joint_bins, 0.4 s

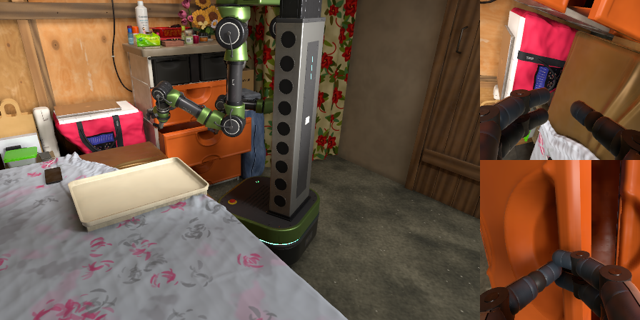R joints -25 -11 105 -9 -85 47, 488 -138 529, 74 -30 -60, 56 -23 80, 0, tips 0 -7 143, 12 1 146, -12 1 145. L joints 23 -6 125 18 -107 -27, 517 289 691, 82 -26 -51, -53 0 -85, 20, tips 0 19 146, 12 -18 146, -12 -18 146. Torso joints 368. Base. Camera -701 1388 1192, 49 -77 -41, -84 -54 0

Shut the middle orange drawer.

139 137 117 124 137 119 0 128 128 128 128 128 128 128 128 128 128 128 128 128 128 128 40 128 128 128 128 128 128 128 128 128 128 128 128 128
